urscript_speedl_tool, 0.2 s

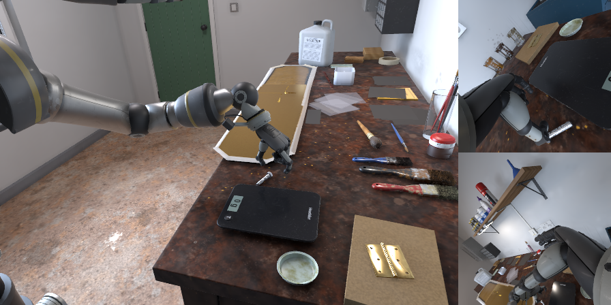R -91 -30 356, 22 16 96, 97 0 -22, 81, tips 13 -10 103, 18 89 104, 3 90 105, -11 90 102, -24 88 86. L 86 424 674, 0 100 0, -76 0 65, 39, tips 13 -4 96, 13 -74 97, 6 -37 62, -9 -34 55, -18 -33 50. Camera 481, -4 48 88, 100 8 0

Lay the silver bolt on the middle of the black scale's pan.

speedl(in_tool([0.000, 0.000, 0.000, 0.00, 0.00, 0.00]), a=5) # right
rq_move(0) # right
set_thumb([0.000, 0.000, 0.000]) # right
set_index([0.000, 0.000, 0.000]) # right
set_middle([0.000, 0.000, 0.000]) # right
set_ring([0.000, 0.000, 0.000]) # right
set_little([0.000, 0.000, 0.000]) # right
speedl(in_tool([-0.034, 0.100, 0.038, 0.00, 0.01, 0.09]), a=5) # left
rq_move(131) # left
set_thumb([0.000, 0.000, 0.000]) # left
set_index([0.000, 0.000, 0.000]) # left
set_middle([0.000, 0.000, 0.000]) # left
set_ring([0.000, 0.000, 0.000]) # left
set_little([0.000, 0.000, 0.000]) # left
